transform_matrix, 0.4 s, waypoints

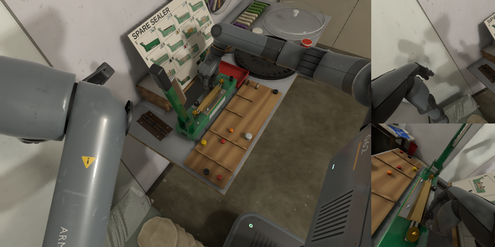R 585 -399 935, 0 0 -100, 25 97 0, 13, tips 16 26 123, 25 67 125, 6 44 65, -13 41 57. L 583 167 1312, 0 0 -100, -100 0 0, 96, tips 17 13 122, 29 -106 123, 6 -107 125, -18 -107 121. Base. Camera 265 214 1660, 34 -44 -83, -85 -53 -7
right matrix: -0.969 0.248 0.004 0.585 0.248 0.969 0.001 -0.399 -0.003 0.002 -1.000 0.935; gripper: 0.013; thumb: 0.016 0.026 0.123; index: 0.025 0.067 0.125; middle: 0.006 0.044 0.065; ring: -0.013 0.041 0.057
left matrix: 0.001 -1.000 0.002 0.583 -1.000 -0.001 -0.001 0.167 0.001 -0.002 -1.000 1.312; gripper: 0.096; thumb: 0.017 0.013 0.122; index: 0.029 -0.106 0.123; middle: 0.006 -0.107 0.125; ring: -0.018 -0.107 0.121
base: 0.000 0.000 0.000

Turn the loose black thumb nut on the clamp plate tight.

right matrix: -0.969 0.248 -0.001 0.571 0.248 0.969 0.024 -0.398 0.007 0.023 -1.000 0.933; gripper: 0.014; thumb: 0.016 0.025 0.123; index: 0.025 0.068 0.125; middle: 0.006 0.044 0.074; ring: -0.013 0.041 0.066
left matrix: 0.001 -1.000 -0.001 0.583 -1.000 -0.001 0.000 0.166 0.000 0.001 -1.000 1.312
